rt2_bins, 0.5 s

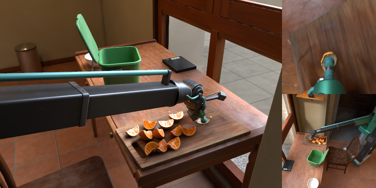R 581 939 33, 24 42 -88, 67 -72 -17, 0. Camera 669 147 612, -35 79 -51, 92 38 -4

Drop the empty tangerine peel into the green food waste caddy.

0 118 120 164 128 128 128 255
